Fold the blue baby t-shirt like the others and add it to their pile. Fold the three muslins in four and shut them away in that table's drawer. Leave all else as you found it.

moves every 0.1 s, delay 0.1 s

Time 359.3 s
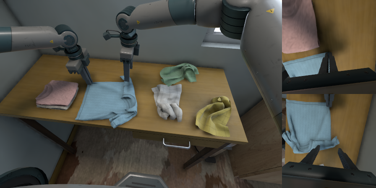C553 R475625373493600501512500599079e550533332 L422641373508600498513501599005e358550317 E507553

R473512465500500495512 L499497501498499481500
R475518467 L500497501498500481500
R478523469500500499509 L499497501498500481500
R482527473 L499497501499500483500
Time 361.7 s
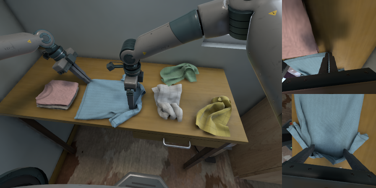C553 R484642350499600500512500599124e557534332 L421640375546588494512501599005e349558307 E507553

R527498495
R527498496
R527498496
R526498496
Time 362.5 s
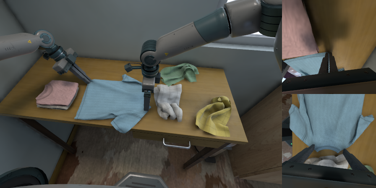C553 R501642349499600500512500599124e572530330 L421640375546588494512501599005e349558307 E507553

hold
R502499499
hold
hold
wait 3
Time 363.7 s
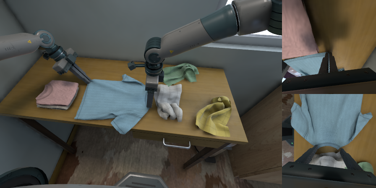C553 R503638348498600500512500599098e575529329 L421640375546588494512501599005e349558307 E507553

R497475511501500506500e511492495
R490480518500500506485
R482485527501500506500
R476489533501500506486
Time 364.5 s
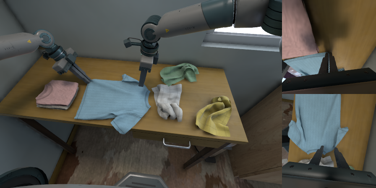C553 R491628366485599501512501599046e574529329 L421640375546588494512501599005e349558307 E507553

R469503528501500505500
R469507526502500505495
R469511524502500504500
R471513522502500504500
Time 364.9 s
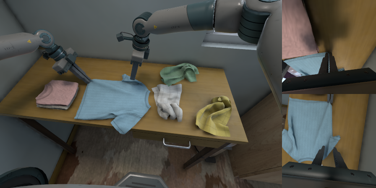C553 R480629376480598502512501599036e565536332 L421640375546588494512501599005e349558307 E507553

R474512517
R480510513501500503500
R488506507
R495503503501500501497
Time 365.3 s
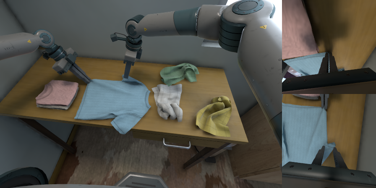C553 R472633382476597502512501599036e556543333 L421640375546588494512501599005e349558307 E507553

hold
hold
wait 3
R501501498
R500504499
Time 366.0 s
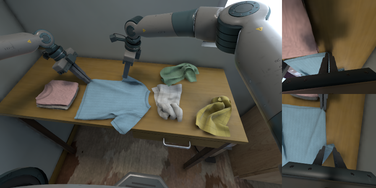C553 R471634383476597503512500599033e555545333 L421640375546588494512501599005e349558307 E507553

R500508499
R499510499
R499511499e494509500
R499511498e492509501
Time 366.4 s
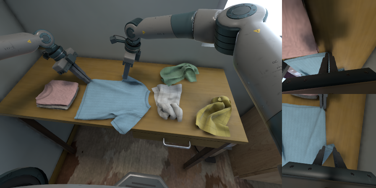C553 R470636383476597503512500599033e554546333 L421640375546588494512501599005e349558307 E507553

R499511499e493508500
R498511499
R499510499
R500508499
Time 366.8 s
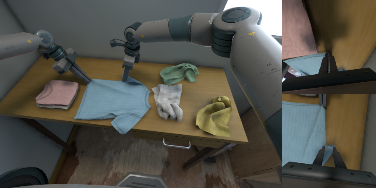C553 R470641383476597503511500599033e552548334 L421640375546588494512501599005e349558307 E507553

R500505499
R501503498500500500495
hold
R500503497500500500490
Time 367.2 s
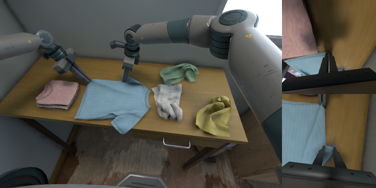C553 R469642383476597503512500599032e552549334 L421640375546588494512501599005e349558307 E507553

R500503496500500500495
R500503495500500500497
hold
R501503494500500500492
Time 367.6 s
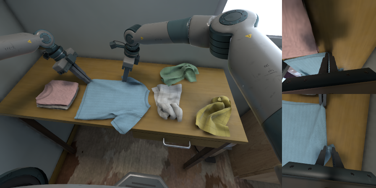C553 R469642382476597502512500599022e552549334 L421640375546588494512501599005e349558307 E507553

R501503495
R501503495501500500497
R501503495
R501503494500500500494
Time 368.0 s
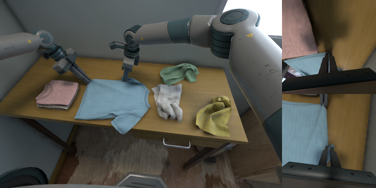C553 R469642381476597503512500599011e552549334 L421640375546588494512501599005e349558307 E507553

R500503493500500500494
R500503493
hold
hold
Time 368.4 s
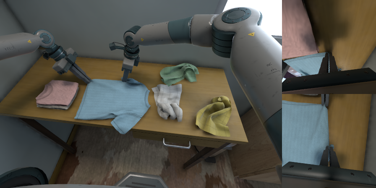C553 R469642380476597503512500599006e553548334 L421640375546588494512501599005e349558307 E507553

hold
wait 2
R501500496500500500500 L501498499502500500500
R501497496502501500500 L501497499503500501500
R501493496504501500500 L500495498505499501500
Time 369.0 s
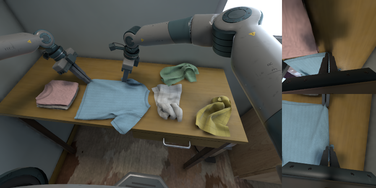C553 R469642379476597503512499599006e553548334 L421640375546588494512500599005e349558307 E507553

R501488495506501500500 L500493498506499501500
R500484494507500500500 L500492497507498502500
R500482493508501500500 L501492497509498502500
R500484493508501500500 L501492496509498502500
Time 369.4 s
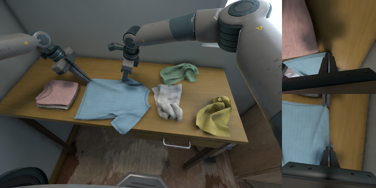C553 R469639378476597509513493599006e555543333 L421638374545589501511494599005e346557304 E507553

R501485492509501500500 L500493496510498502500
R500488491509501500500 L500493496510498502500
R500489489509501501500 L500494496510498501500
R500491486509501501490 L500495496510498501500
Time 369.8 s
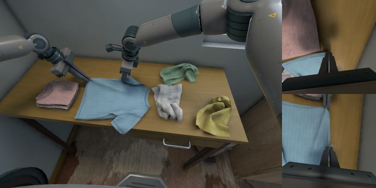C553 R469634376476595520514483598006e556534332 L421636374543590512508483598005e343556299 E507553

R500492484509501501500e497479496 L500495495510497501500
R499493483509501501500 L501496494511497501500
R499493482509501501500 L500496493511498501500
R500495482509501501500 L500496493510498500500
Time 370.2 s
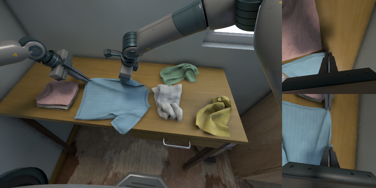C553 R468632371476592530516473595005e556527331 L421635372541588524506471596004e339555293 E507553

R500496482510501501500 L500496493510498500500
R500498483510501501500 L500497493510498501500
R500499484510501501500e497503501 L500497493511498501500
R500501485509501501500e496507502 L499498493511498501500
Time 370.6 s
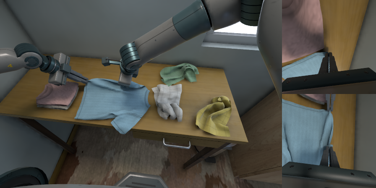C553 R468631366475588541517463591005e556524330 L420634371539585535504460592004e336556287 E507553

R499503485509501501500e495511503 L499499493510497501500
R499505486509501502500e494514503 L499501492510497501500
R499507487510501502500e495518504 L500502493510497501500
R500508487510501502500 L500505493510498501500
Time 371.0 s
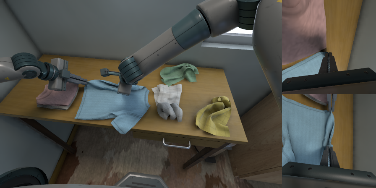C553 R468632361474583550519454587005e555527331 L420634369537580547502449586004e334557282 E507553

R500510487509501502500 L500505493510498501500
R500510489508501502500 L500507493509498502500
R500510490507501501500 L500506493508498501500
R500508492507500501500 L501505494506499501500
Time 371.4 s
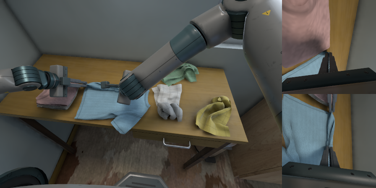C553 R467635357473576559521445581005e553534333 L419637367534575557500440580004e333558279 E507553

R500507494505500501500 L500503496505499501500
R500504496 L501502497
L501500498
R501499498501500500500
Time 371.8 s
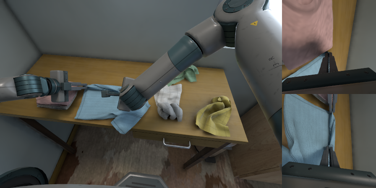C553 R467638355472572563522441578005e552540333 L419638365533572562500435576004e333560277 E507553

R501499499
hold
hold
R501499499 L501497501500500500510
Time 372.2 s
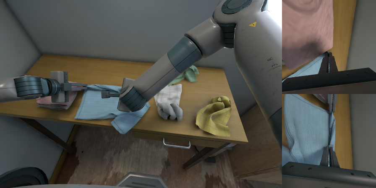C553 R467638355472572564521440577005e552540333 L419638365533571562500434576004e333560277 E507553

L501495503500500500524
L501493505
L500492504
L498485497
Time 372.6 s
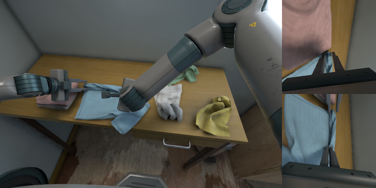C553 R467638355472572564521440577005e552540333 L419637366533571562500435576028e333560278 E507553

L495478491
L496475490495500501500
L499478494489501502497
L504482501483502502500e506487521
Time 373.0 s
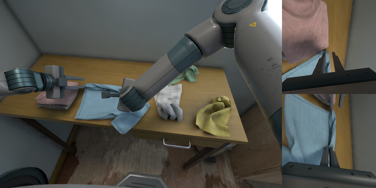C553 R467638355472572564521440577005e552540334 L418631365532573560500437577028e332557275 E507553

L508485505480503503497
L510488508479504503500
L511490508478504503500
L511493510478503503500
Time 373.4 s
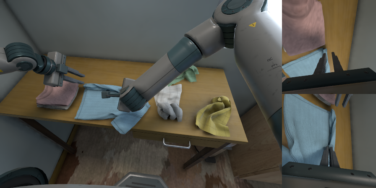C553 R467638355472572564521440577005e551540333 L420626367531586540505456590024e334554283 E507553

L510496511478503504500
L510500513479503505500
L509503516479503505497
L509505518479502505500
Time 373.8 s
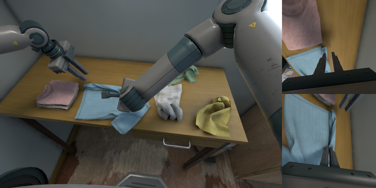C553 R467638355472572564521440577005e551540333 L423626371528595516510481598024e343551299 E507553

L509506519480502504500
L508507517483502504500
L506506514487502503500
L504504508
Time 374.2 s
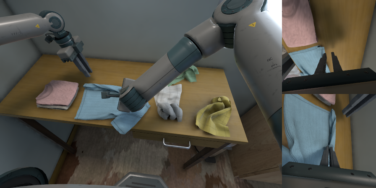C553 R467638355472572564521440577005e551540333 L425628377524597493513504599021e355551315 E507553

hold
hold
hold
hold
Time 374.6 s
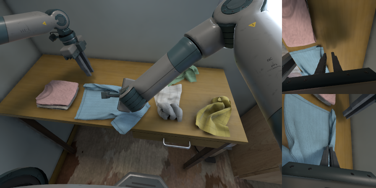C553 R467638355472572564521440577005e551540333 L426629379523597488513509599021e360551319 E507553

hold
hold
L498507497499500503491
L495515496497501505486e508503507
L493522495496501506500e510503509
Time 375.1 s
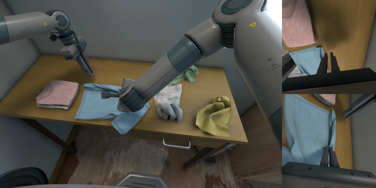C553 R467638355472572564521440577005e551540333 L425631379521597488513510599004e360551319 E507553

L493522495497501506500e511505510
L495515494498500504500
L497507492
L498502489500500501500
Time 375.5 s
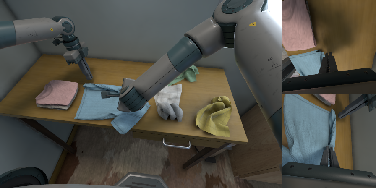C553 R467638355472572564521440577005e551540333 L423637377516597484513514598004e362552321 E507553

L499501487
L499500485
L499500483
L499500483501500500500
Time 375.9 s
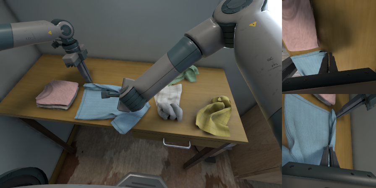C553 R467638355472572564521440577005e551540333 L422638373515598484513514598004e360553320 E507553

L498500482502500500500
L498500482503500500500
L499500482504500499500
L499500483505499499500
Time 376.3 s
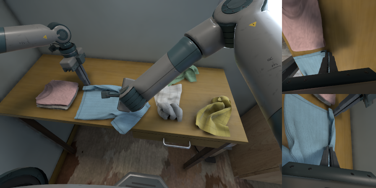C553 R467638355472572564521440577005e551540333 L422639368515598487513511598004e356553316 E507553

L499500482505499499500
L499501483505500499500
L499503482505500499500
L499504483505500500500
